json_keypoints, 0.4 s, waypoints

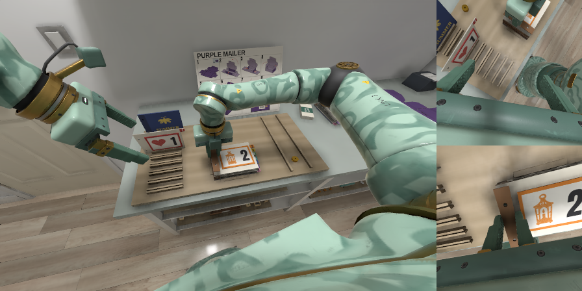R 439 -119 91, 0 1 -100, -18 -98 -1, 21. L 416 68 266, 8 -46 -88, -99 -17 0, 110. Base. Head -21 51. Camera 154 -27 505, 58 -22 -78, -36 -93 0
{"right": {"points": [438.8, -120.0, 211.2, 442.6, -99.1, 91.3, 435.1, -139.4, 91.1]}, "left": {"points": [406.1, 123.3, 372.5, 351.8, 57.0, 266.3, 479.9, 79.2, 266.5]}, "base": [0.0, 0.0, 0.000], "head": [-0.366, 0.894]}

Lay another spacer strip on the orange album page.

{"right": {"points": [438.6, -119.6, 193.3, 440.6, -108.9, 73.3, 437.0, -128.6, 73.2]}, "left": {"points": [406.1, 123.2, 372.5, 351.8, 56.9, 266.3, 479.9, 79.1, 266.5]}, "base": [0.1, 0.0, 0.000]}
